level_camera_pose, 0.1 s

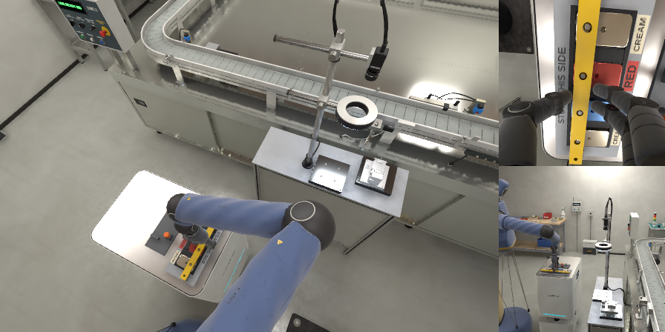R -281 1113 277, 0 100 0, -91 -1 42, 32, tips 0 -27 176, 15 27 178, -15 27 178. Base. Camera 1111, -6 86 50, 100 7 0
R430778319500600500409499542032t500500500i500500500m500500500 B500500500

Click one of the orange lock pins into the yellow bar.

R430774319500600500409500542032m500499500
